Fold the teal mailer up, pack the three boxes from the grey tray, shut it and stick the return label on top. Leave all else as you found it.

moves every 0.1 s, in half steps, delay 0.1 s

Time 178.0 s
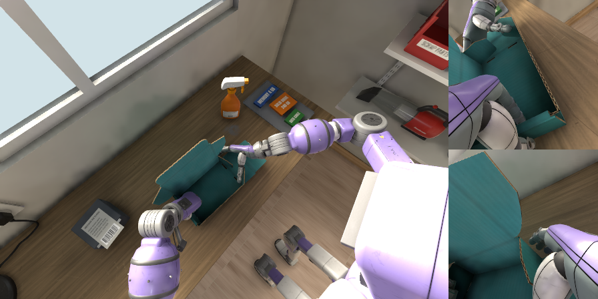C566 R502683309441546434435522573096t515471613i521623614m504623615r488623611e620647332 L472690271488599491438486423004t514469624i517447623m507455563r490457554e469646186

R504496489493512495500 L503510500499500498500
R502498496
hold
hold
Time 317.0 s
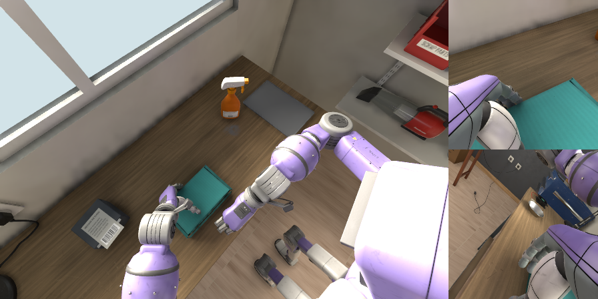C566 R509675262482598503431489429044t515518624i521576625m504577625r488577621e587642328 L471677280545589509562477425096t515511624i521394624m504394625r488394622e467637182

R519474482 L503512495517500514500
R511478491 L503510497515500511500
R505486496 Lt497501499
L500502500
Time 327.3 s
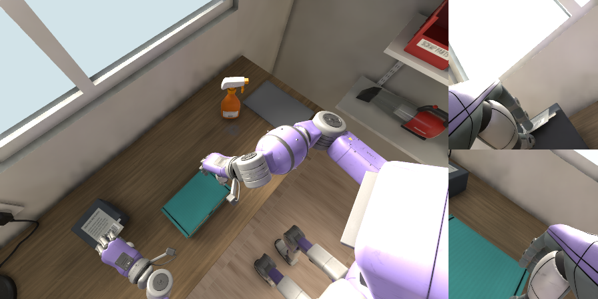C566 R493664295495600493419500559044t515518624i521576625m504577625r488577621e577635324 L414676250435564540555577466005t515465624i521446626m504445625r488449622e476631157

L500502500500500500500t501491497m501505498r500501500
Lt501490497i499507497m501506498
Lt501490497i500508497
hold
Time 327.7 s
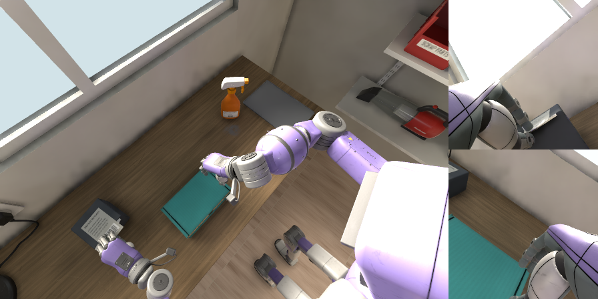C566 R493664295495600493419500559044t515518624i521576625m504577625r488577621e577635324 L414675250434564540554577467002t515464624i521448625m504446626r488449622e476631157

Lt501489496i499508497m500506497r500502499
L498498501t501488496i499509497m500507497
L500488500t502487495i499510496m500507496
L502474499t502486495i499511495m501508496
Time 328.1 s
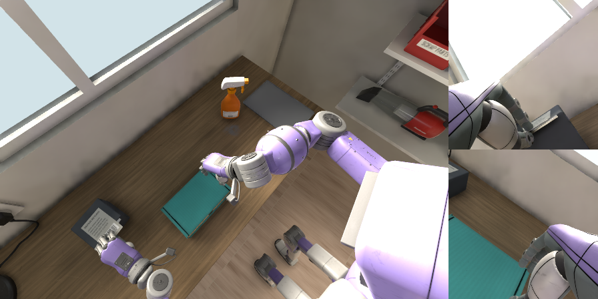C566 R493664295495600493419500559044t515518624i521576625m504577625r488577621e577635324 L414674250434564540554577467000t515462623i521448626m504447625r487450621e476630157

L506458495499500496500
L514432491491498486500t502485495i499511496
L517414489485500476500
L522412492481504471500t502484494i499512495r500501500
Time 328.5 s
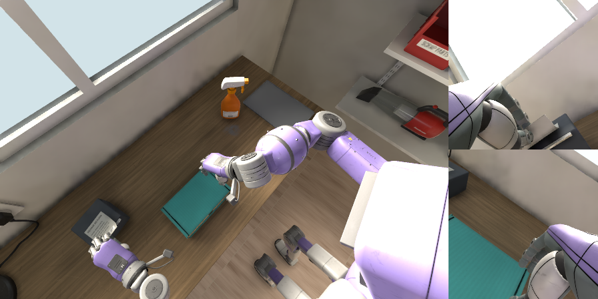C566 R493664295495600493419500559044t515518624i521576625m504577625r488577621e577635324 L416661248441572535562569462000t516460623i521450625m505450624r488451621e479625151

L524426498481510471500i499513494m500506497
L528450506482518476500
L529476513482526481500
L528488515483530483500
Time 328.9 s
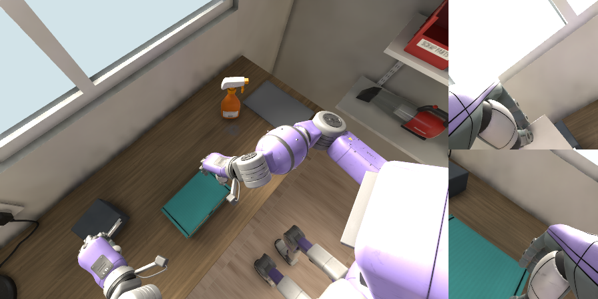C566 R493664295495600493419500559044t515518624i521576625m504577625r488577621e577635324 L421651249456584531567554449000t515460623i520450625m504450624r488452621e481622149

L528490518484530484500
L529492520484530484500
L528494518484530484500
L529492520486532486500
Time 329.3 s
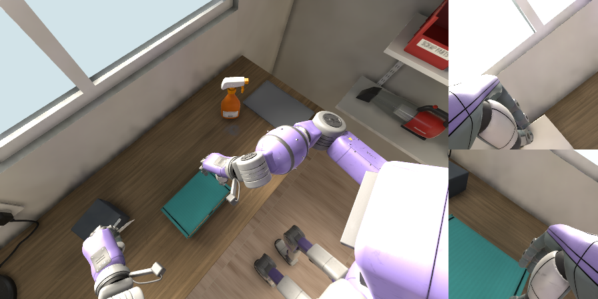C566 R493664295495600493419500559044t515518624i521576625m504577625r488577621e577635324 L428649252473592528559539429000t515460623i520450625m504450624r488452621e480622150

L532492520487532487500
L536494522488534489500
L536496522491534492500
Re501500502 L536498522493536495500e490496516
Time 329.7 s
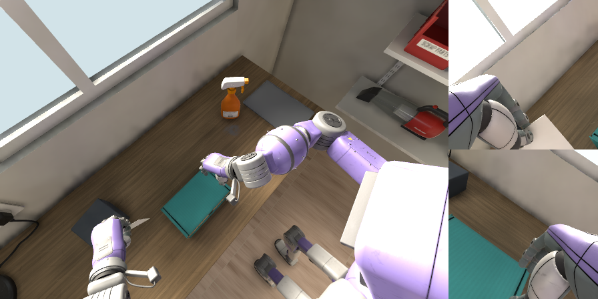C566 R493664295495600493419500559044t515518624i521576625m504577625r488577621e577635324 L437647257488596524540527412000t515460623i520450625m504450624r488452621e476622155

L539500522497536497500
L539498522502536499500
L539504522502536499500
L539502522500536500500
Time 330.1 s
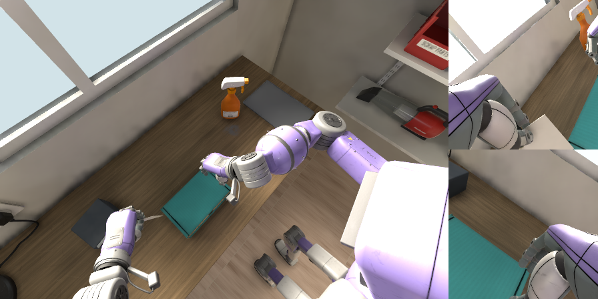C566 R493664295495600493419500559044t515518624i521576625m504577625r488577621e577635324 L445647261495597525519526405000t515460623i520450625m504450624r488452621e475622157

L539502522500536500500
L540502524503536500500
L540504524503538500500
L539502522503536500500
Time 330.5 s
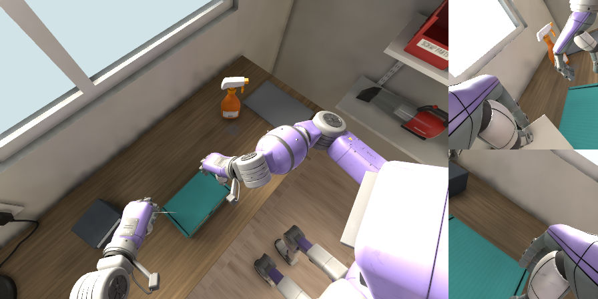C566 R493664295495600493419500559044t515518624i521576625m504577625r488577621e577635324 L454648266502596527493527404000t515460623i520450625m504450624r488452621e473623162

L540502524503536497500
L539504522507534496500
L539506522511534494500t501484494r500501500
L538506521514532491500e492506519
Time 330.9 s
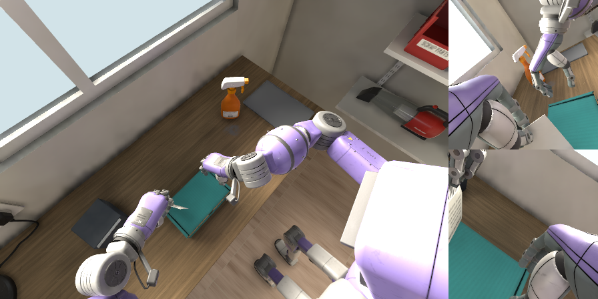C566 R493664295495600493419500559044t515518624i521576625m504577625r488577621e577635324 L464648272512595530465532412000t515460623i520450625m504450624r488452621e470625169

L538508521516532492500
L534508519518530490500
L535512520520530489500
L533510522520528489500
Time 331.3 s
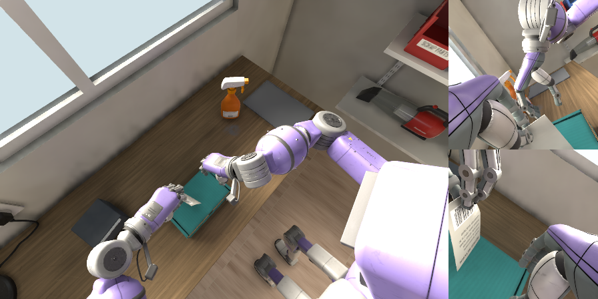C566 R493664295495600493419500559044t515518624i521576625m504577625r488577621e577635324 L471650275525590536451544425000t515460623i520450625m504450624r488453621e469627173

L534510519517526489500
L520506512512516493500
hold
hold
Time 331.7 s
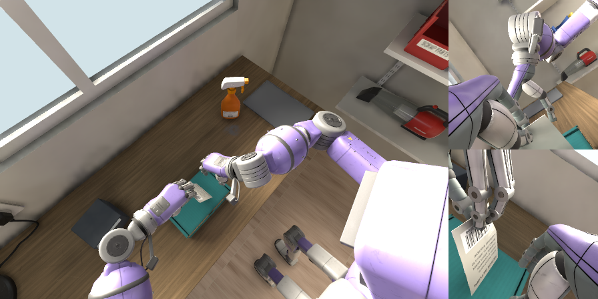C566 R493664296495600493419500559044t515518624i521576625m504577625r488577621e577635324 L477651279536584541444555438000t515460623i520450625m504450624r488453621e467631178

hold
R501500502 L504512505506500492500
L506522508516500484500
R497502497 L503530503519500485500e506536498
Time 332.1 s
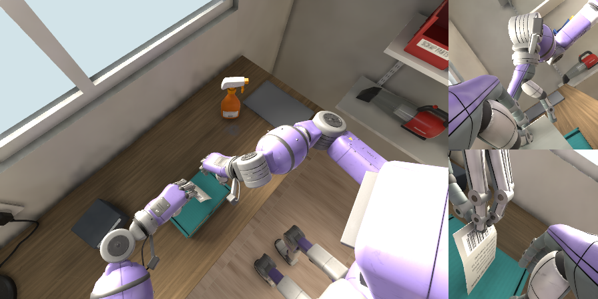C566 R493664296495600493419500559044t515518624i521576625m504577625r488577621e577635324 L478653280540581544446559440000t515460623i520450625m504450624r488453621e468632178

R492504491 L497534497515500487500e509540495
R487508485 L487536485e509534492
R482510481 L480538475500500500500e508524491
R477514475 L477542472497500503500e506520492
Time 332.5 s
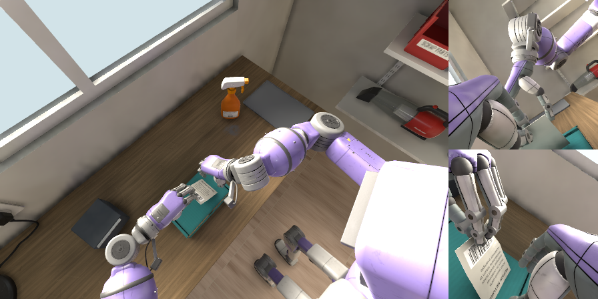C566 R491665293495600493419500559044t515518624i521576625m504577625r488577621e575635323 L476659278545574550451568445000t515460623i520450625m504450624r488453621e469640177

R473516470 L477544475495502504500e508520494
R472520466 L482544481495500504500e506522498
R475522469 L486540486497500503500
R481526477 L491534489
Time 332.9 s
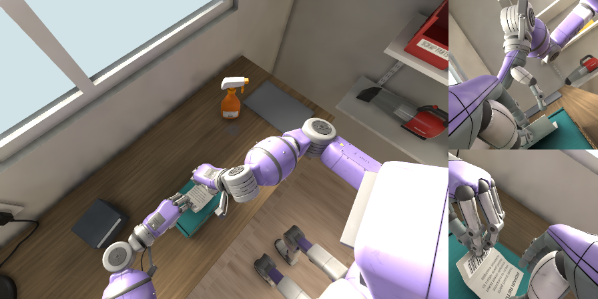C566 R485668287495600493419500559044t515518624i521576625m504577625r488577621e569637319 L472669273543576548449565444000t515460623i520450625m504450624r488453621e471644175

R487526487 L495526494498500501500
R495526494 L497516497
R499526498 L500510500t500484493r501503499
R500524500
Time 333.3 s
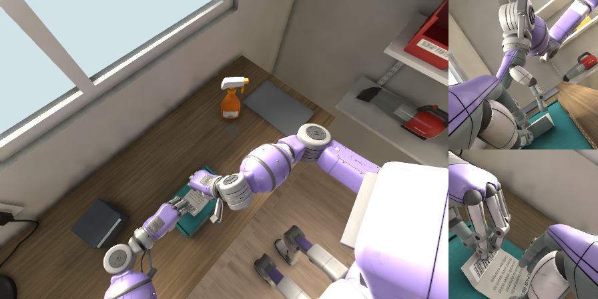C566 R483675284495600493419500559044t515518624i521576625m504577625r488577621e567641316 L471673272543576548448564444000t515460623i520450625m504450624r487451622e471646175

R498518501
R500512500
hold
Rm501502502
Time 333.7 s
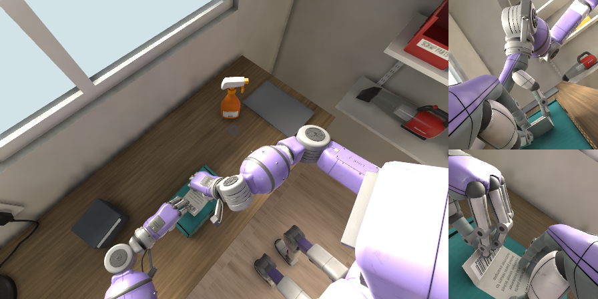C566 R483676285494600494419499559043t515518624i521576625m504575624r488577621e567641316 L471673272543577548448564444000t515461623i520450625m504450624r488451622e471646175

Li500511495m500505498r501504498
Lt500487496i500509497m500504499
Rm500502503 Lt500496499i500503499m500501500r500501499
Rm500503503 Lt500501500i499499500m500499500r500499500
Li500497500m500498500r500498500
Lt500501500i500498500m500498500r500498500
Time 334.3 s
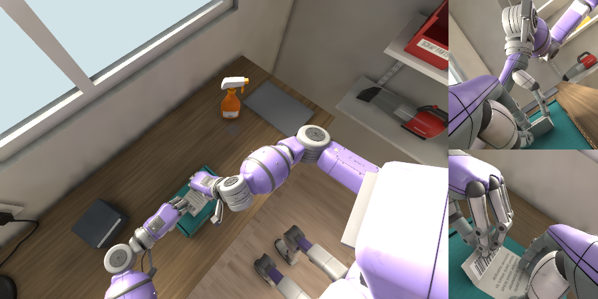C566 R483676285494600494420499559043t515518624i521576625m504575625r488577621e567641316 L471673272543577548448564443000t515462624i520449625m504450625r488451621e471646175

Rm500504503 Lt500502500i500498500m500497500r500497500
Lt500507500i499493500m500492500r500493500
Rm500505503 Lt500510500i500491500m500491500r500493499
Lt500510501i501492500m500493501r500492500
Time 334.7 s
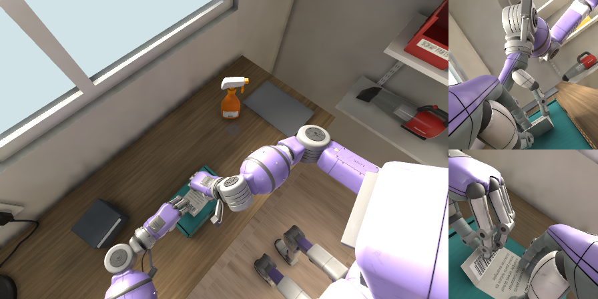C566 R483676285494600494420499559043t515518624i521576625m504575625r488577621e567641316 L471673272543577548448564443008t515466623i520444625m504443624r488445621e471646175

Lt500507501m500496501r500493501
hold
Rm500506502 L497498500
L496498498t501502500
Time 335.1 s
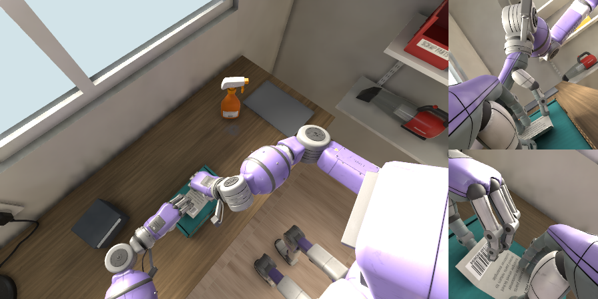C566 R483676285494600494419498559043t515518624i521576625m504575625r488577621e567641316 L471673272543577548448564443020t515473624i521438625m504438625r488437622e471646175

L487498487500498500500e505508493
Rm500506502 L477498472500496500500t500501500e509510485
R501504502497498497500m500506502 L467494460t501500500e506498482
R498496501 L465490454t500497500e502486480
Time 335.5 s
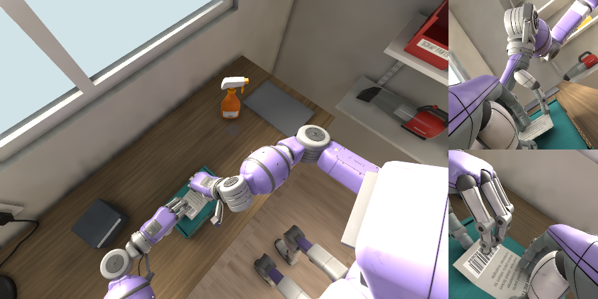C566 R483676284494600494419499558044t515518624i521576625m504576626r488577621e567641316 L467673267542577549449564443022t515475624i521438625m504438625r488437622e473647172

R491486495499498498500m500506502 L472478448497500503500t500495500
R482476481m499504501 L483464436494500505500t500495500
R469472463m499498499 L503448428492500506500
R461480449m500495498e455466462 L521444431494500505500
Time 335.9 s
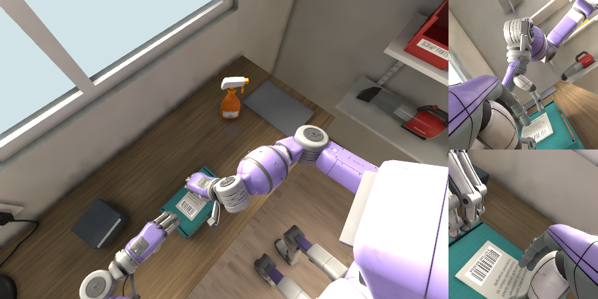C566 R480672282495600493418500558046t515518624i521576625m504582627r488577621e565640314 L463667256540579547448561441017t515470624i521438625m504438625r488437622e473642167

R463498455e462462467 L518464459
R470514467e475472476 L507486486497502500500
R483526483e487486487
R496526495m500499500e500498500
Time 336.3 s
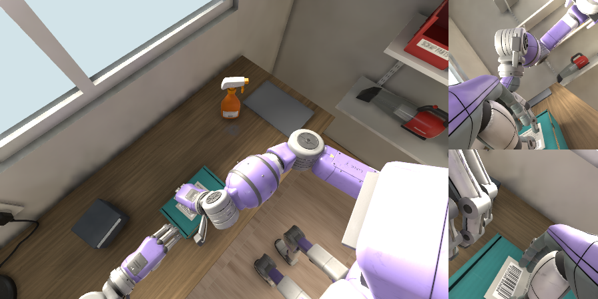C566 R473673273495600493418500558044t515518624i521576625m504577625r488577621e557633307 L465660248539581544446559439016t516469624i521438625m504438625r488437622e476632157

R502522499e501502502
R500518500
hold
R502512499
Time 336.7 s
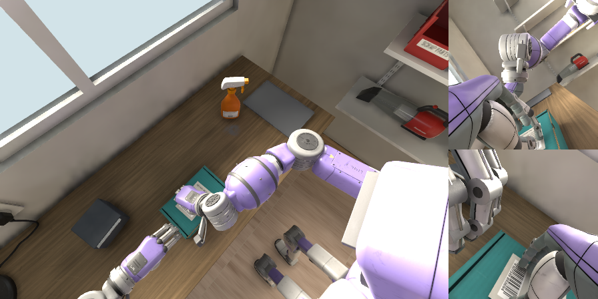C566 R472676273494600494418499558043t515518624i521576625m504575624r488577621e557633307 L466660248539581544446559439016t516469624i521438625m504438625r488437622e476632158

hold
Rm500502501
Rm500502502
hold
Ri501500501
Rm500502502
Rm500503502 L497500500
hold
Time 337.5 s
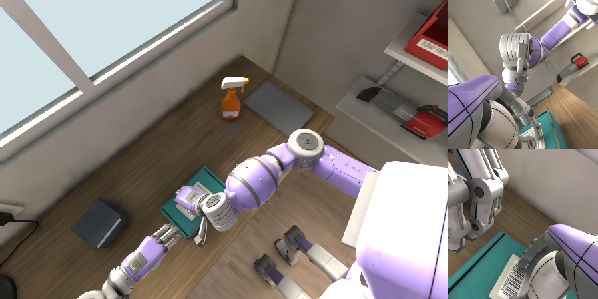C566 R472676273494600494418498558043t515518624i521576626m504576625r488577621e557633307 L466660248539581544446559439016t516469624i521438625m504438625r488437622e476632158

L497502500
Rm500503502
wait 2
R500500500497502497500i500500499m500504502e500494500 L489492478491488502500t499506500i500493500m500494500r500494500
R499490498497504497500e496480498 L479484455482478507500t499512500i500488500m500488500r500491500
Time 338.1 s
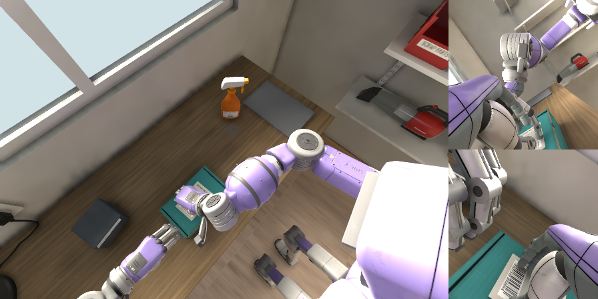C566 R472676273494600494418498558043t515518624i521576626m504576625r488577621e556632307 L465661248539581544447558439016t516469624i521438625m504438625r488437622e476630156

R492488491m499504502e491476492 L474480444478472508500t500516500i500484500m500486500r500485500
R487494485m500499500e489482486 L477482444479474507500m500489500r500489500
R488506489m500497498e490492488 L475482445479474507500t500506500
R493512495e494502492 L478484451479476507500
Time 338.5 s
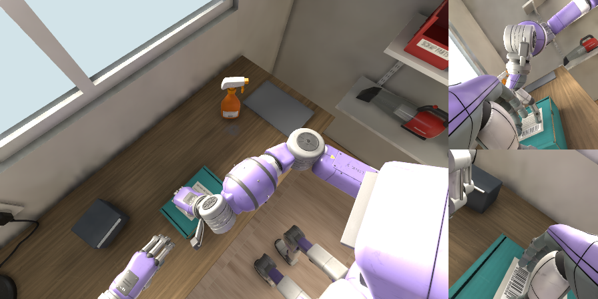C566 R471674271495600493419500559045t515518624i521576625m504579627r488577621e555629305 L460657237527588538456546423046t515484624i521422625m504423625r488422622e481617148

R499514498m500499499 L487490469487484503500e520472483
R500512500
R500512500
hold
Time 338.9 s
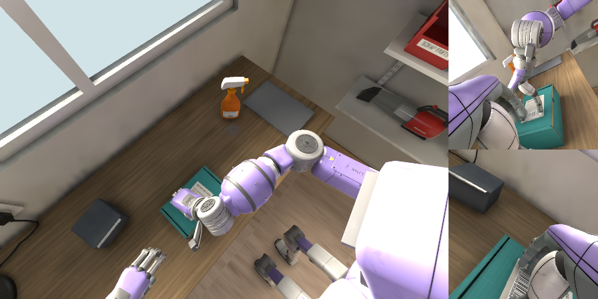C566 R470676271494600494419499559043t515518624i521576625m504576624r488577621e554629304 L457655230520592532465538414050t515486624i521420625m504421625r488421622e486610144

Rm500501502 L498500501
Ri499501501
hold
hold
R502500499m500502502
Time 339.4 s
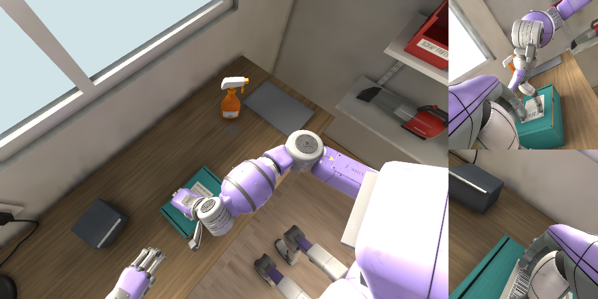C566 R470676271494600494419499559043t515518624i521576626m504576624r488577621e554629304 L456655230520593532465537414050t515486624i521420625m504421625r488421622e486610144

R503484500
R505452503m501502502
R512424511i501500500m501500500e510446515
R533426522m500499499e523436531
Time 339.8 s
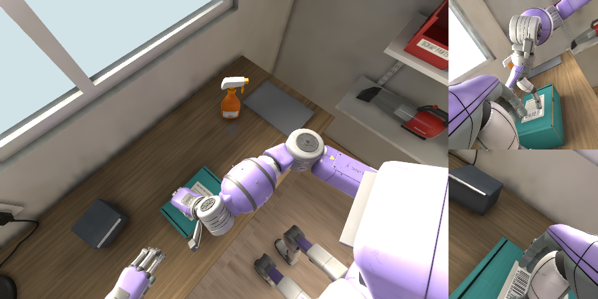C566 R471669271495600493419500559045t515518624i520577626m504578627r488577621e555623306 L456655230520592532465538414050t515486624i521420625m504421625r488421622e486610144

R554440531e541450547
R569460539e554470556
R577468543 L500500500
R580476543
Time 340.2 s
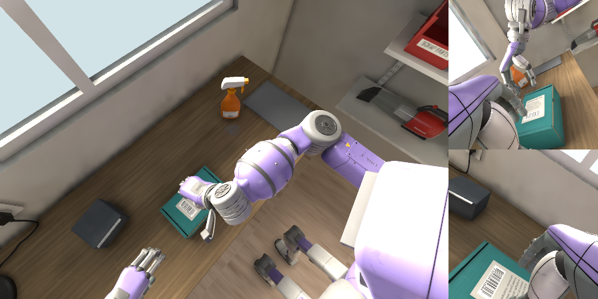C566 R483657278494600493419499559044t515518624i521576626m504577626r488577621e566616317 L456655230520592532465538414050t515486624i521420625m504421625r488421622e486610144

R580476543
R580478543
R573480541
R547486526e547490526
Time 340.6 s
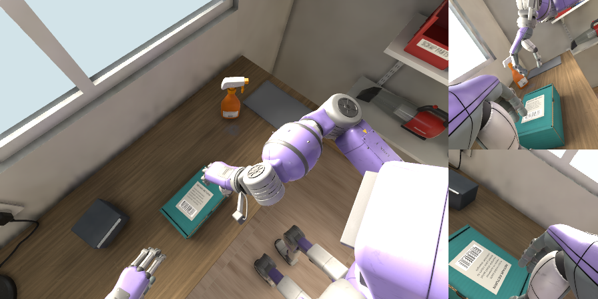C566 R498653286494600493419499559044t515518624i521576626m504577626r488577621e577615325 L456655230520592532465538414050t515486624i521420625m504421625r488421622e486610144

hold
R500500500
hold
hold
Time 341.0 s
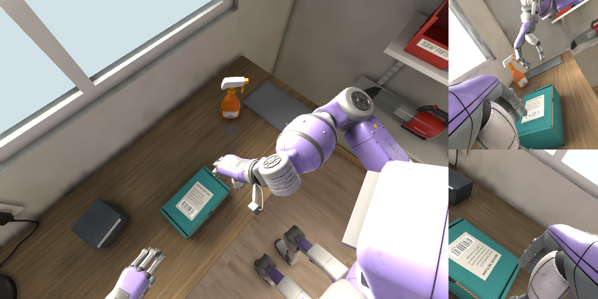C566 R504651289495600493419500559044t515518624i521577626m504577626r488577621e583614328 L456655230520592532465538414050t515486624i521420625m504421625r488421622e486610144

hold
hold
hold
hold
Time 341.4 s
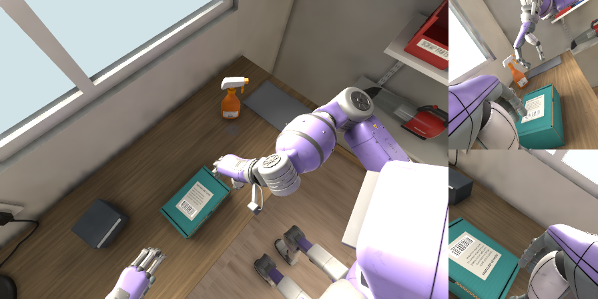C566 R504651289495600493419500559044t515518624i521577626m504577626r488577621e583614328 L456655230520592532465538414050t515486624i521420625m504421625r488421622e486610144

hold
hold
hold
hold
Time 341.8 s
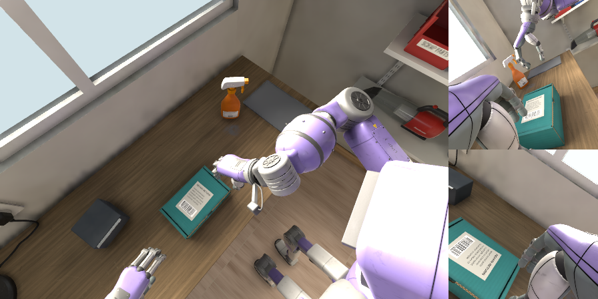C566 R504651289495600493419500559044t515518624i521577626m504577626r488577621e582614328 L456655230520592532465538414050t515486624i521420625m504421625r488421622e486610144

done
